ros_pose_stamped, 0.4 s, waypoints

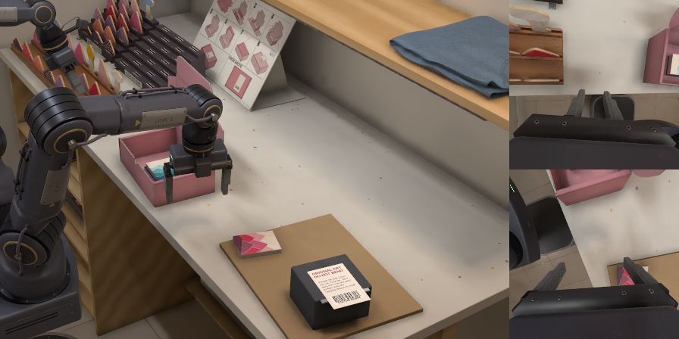R 402 -259 120, 3 14 -99, 97 -24 -1, 110. L 364 331 131, 30 -14 -94, -6 -99 12, 34. Base. Camera -263 -1525 1043, 46 72 -52, 85 -53 2
right_pose: {position: {x: 0.4023, y: -0.2590, z: 0.1198}, orientation: {x: -0.784, y: -0.616, z: -0.055, w: 0.048}}
right_gripper: {position: 0.1100}
left_pose: {position: {x: 0.3641, y: 0.3305, z: 0.1311}, orientation: {x: 0.985, y: -0.020, z: 0.156, w: 0.066}}
left_gripper: {position: 0.0341}
base: {forward: 0.0000, left: 0.0000, turn_left: 0.000}

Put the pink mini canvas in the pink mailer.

right_pose: {position: {x: 0.4863, y: -0.3759, z: 0.1100}, orientation: {x: -0.798, y: -0.600, z: -0.041, w: 0.035}}
left_pose: {position: {x: 0.3645, y: 0.3302, z: 0.1310}, orientation: {x: 0.985, y: -0.020, z: 0.156, w: 0.066}}
base: {forward: 0.0000, left: -0.0001, turn_left: -0.001}
